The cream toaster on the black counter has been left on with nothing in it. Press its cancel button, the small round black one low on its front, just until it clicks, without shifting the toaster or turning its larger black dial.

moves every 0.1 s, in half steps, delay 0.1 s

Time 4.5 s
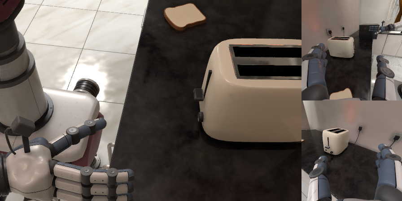C550 R492622324594512532534476409126t500425645i523574647m500574647r477574647e362589299 L524613478522507403403510479126t500576645i523426647m500426647r477426647e445590575

hold
Rt500507503i500496502m500496502r500496502
Rt500532510i500481507m500481507r500481507
Rt500566508i500458510m500458510r500458510
Rt500593493i500446508m500446508r500446508
Rt500593476i500450502m500450502r500450502
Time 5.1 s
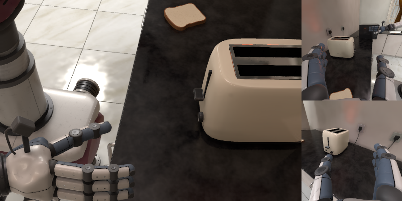C550 R492622324594512532534476409094t500447653i523558653m500558653r477558653e362589299 L524613478522507403403510479126t500576645i523426647m500426647r477426647e445590575

Rt500567473i500468499m500468499r500468499
Rt500532483i500490499m500490499r500490499
Rt500513492i500497499m500491499r500497499
Rt500507494i500494492m500473488r500494492
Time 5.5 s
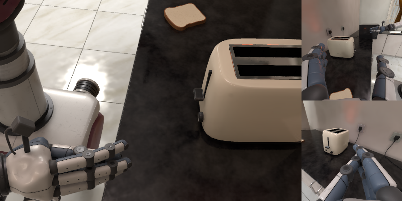C550 R492622324594512532534476409000t500519644i523512656m500529658r477512656e362589299 L524613478522507403403510479126t500576645i523426647m500426647r477426647e445590575

R500500500t500492500i500493474m500477473r500493474
Rt500484500i500497458m500480456r500497458
Rt500482500i500504462m500487459r500504462
Ri500509479m500486467r500509479
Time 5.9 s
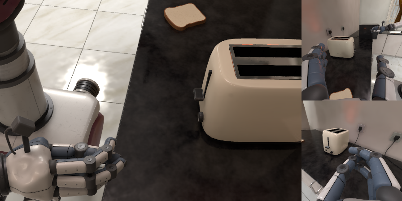C550 R492622324594512532534476409000t500517641i523501633m500527645r477501633e362589299 L524613478522507403403510479126t500576645i523426647m500426647r477426647e445590575

Rt500492500m500497485
Rt500495500i500505497m500501496r500505497
Rt500498500i500502497m500500496r500502497
Rt500499501m500499496e495510503
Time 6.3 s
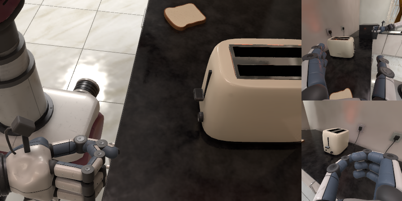C550 R492622324594512532534476409000t500501643i523510611m500513613r477510611e362589299 L524613478522507403403510479126t500576645i523426647m500426647r477426647e445590575

Rt500499501e491520507
Rm500499498e493526509
Re490530511
Rt500501500m500499499e494532511
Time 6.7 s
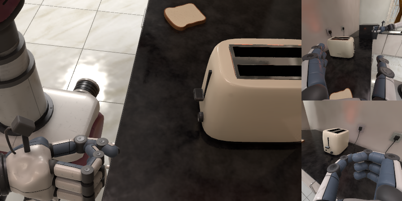C550 R492622324594512532534476409000t500499645i523511609m500513609r477511609e361592300 L524613478522507403403510479126t500576645i523426647m500426647r477426647e445590575

Re492530511
Re490528511
Rm500499500e494530511
Re494532511
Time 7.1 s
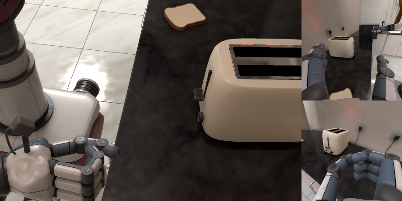C550 R492622324594512532534476409000t500500645i523511609m500512608r477511609e359599303 L524613478522507403403510479126t500576645i523426647m500426647r477426647e445590575

Re496534514 Le498504500
Re494534515
Re493542519
Re497548522
